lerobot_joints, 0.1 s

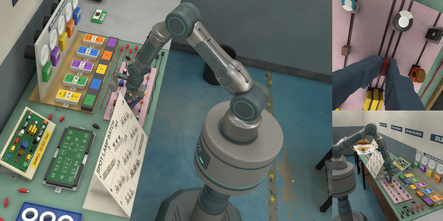R joints 44 53 108 14 12 53, 433 -365 28, 13 -5 -99, 93 -35 14, 11. Torso joints 277. Base. Camera 771 1005 1523, -25 -64 -73, -96 22 15
{"j1.pos": 43.5, "j2.pos": 53.0, "j3.pos": 107.8, "j4.pos": 14.3, "j5.pos": 12.0, "j6.pos": 53.3, "grip.pos": 12, "t1.pos": 277.2, "forward.pos": 0.0, "left.pos": 0.0, "turn_left.pos": 0.0}

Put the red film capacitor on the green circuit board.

{"j1.pos": 43.5, "j2.pos": 51.2, "j3.pos": 108.8, "j4.pos": 14.7, "j5.pos": 12.5, "j6.pos": 53.0, "grip.pos": 9, "t1.pos": 277.2, "forward.pos": 0.0, "left.pos": 0.0, "turn_left.pos": 0.0}
